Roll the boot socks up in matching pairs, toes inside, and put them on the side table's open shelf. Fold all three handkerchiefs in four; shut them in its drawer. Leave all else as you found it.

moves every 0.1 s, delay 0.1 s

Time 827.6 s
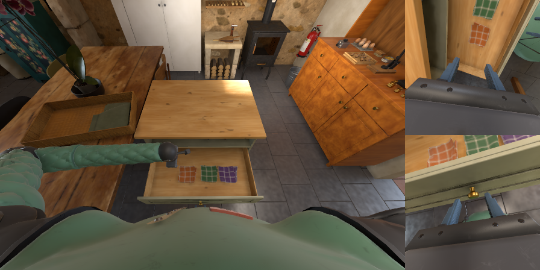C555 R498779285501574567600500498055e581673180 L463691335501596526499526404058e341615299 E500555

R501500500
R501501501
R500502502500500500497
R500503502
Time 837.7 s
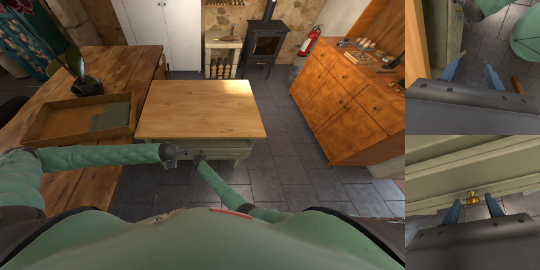C555 R498787388504575566600497498055e555682259 L463691334501596526499526404058e342615297 E500555

hold
R501498499
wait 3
R501496497
R501492494500500500503
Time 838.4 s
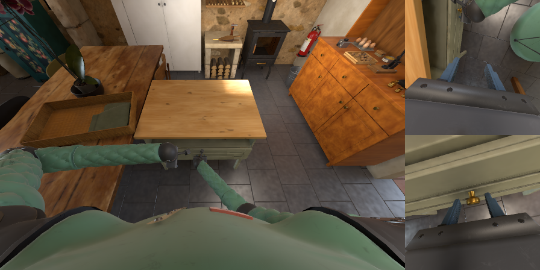C555 R499786388504575566600497497055e555683258 L463691334501596526499526404058e342615297 E500555

R501486488
R501481483501500500505
R502477478
R503473474500500501500
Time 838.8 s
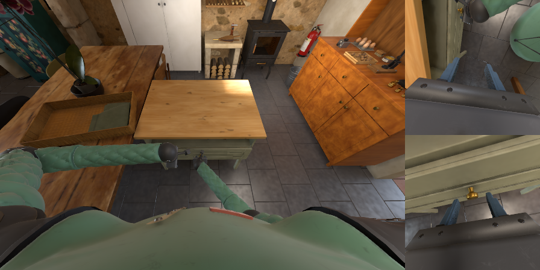C555 R499779381504575567600497498060e560684249 L463691334501596526499526404058e342615297 E500555

R505472473
R505472472501499501504e519502474
R506474473e519501475
R505474472e516500475
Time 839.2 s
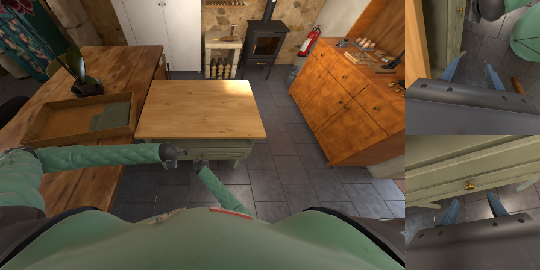C555 R501769371502574567600498498064e566685239 L463691334501596526499526404058e342615298 E500555

R506473472
R506472472500500501500
R507473472
R506473473500500501504
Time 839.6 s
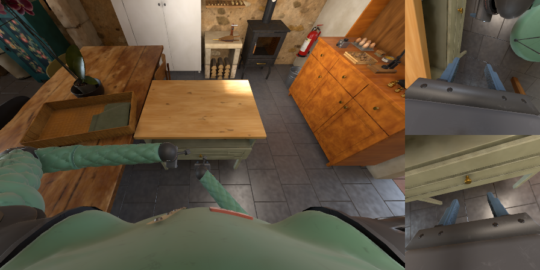C555 R503757359502575567600499499064e574685226 L463691334501596526499526404058e341615298 E500555

R507474473
R506474473501500500505e515496478
R505477476
R505480480
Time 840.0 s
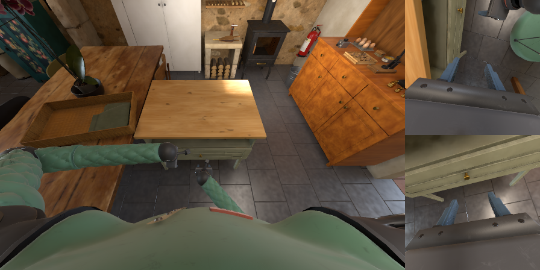C555 R505745347501574567600499499069e582683212 L463691335501596526499526404058e341615298 E500555

R503486486500500501500
R502491491
hold
R501498499
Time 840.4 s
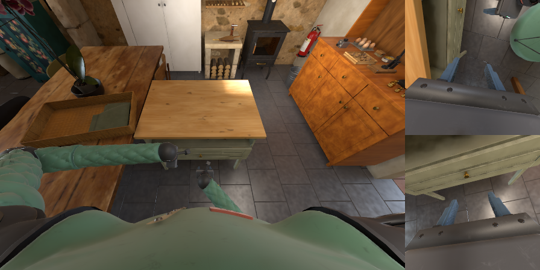C555 R506741343501574567600500499069e583682209 L463691335501596526499526404058e341615298 E500555

R501499499
hold
hold
hold
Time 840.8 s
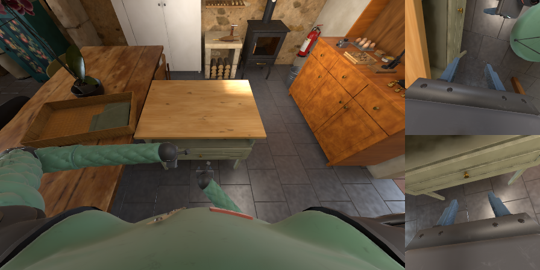C555 R506741343501574567600500499069e584682208 L463691335501596526499526404058e341615298 E500555

hold
hold
hold
hold
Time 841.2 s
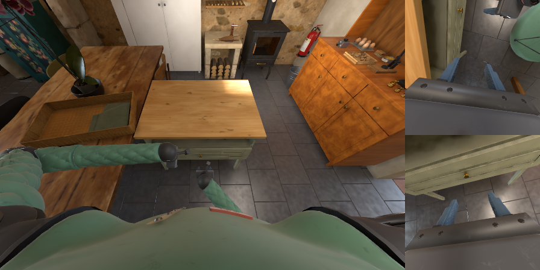C555 R506741343501574567600500499069e584682208 L463691335501596526499526404058e341615298 E500555

done
